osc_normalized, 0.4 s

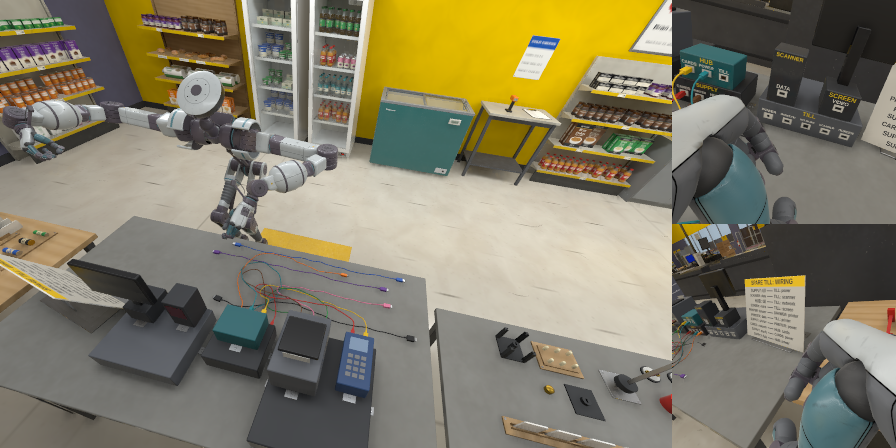R 563 -558 307, -21 73 -65, 96 27 0, 10, tips 24 36 133, 26 80 135, 9 54 92. L 707 336 161, 31 -60 -73, -90 -43 -2, 15, tips 24 -34 134, 26 -83 136, 9 -54 93. Base. Camera 1447 922 1013, -74 -8 -67, -19 98 9

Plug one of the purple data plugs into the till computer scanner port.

[0.000, 0.000, 0.000, 0.000, 0.000, 0.000, 0.83, 0.000, 0.000, 0.000, 0.000, 0.000, 0.000, 0.000, 0.000, 0.000, -0.089, -0.032, -0.247, -0.065, 0.011, -0.355, 0.76, 0.000, 0.000, 0.000, 0.000, 0.000, 0.000, 0.000, 0.000, 0.000, 0.000, 0.000, 0.000]
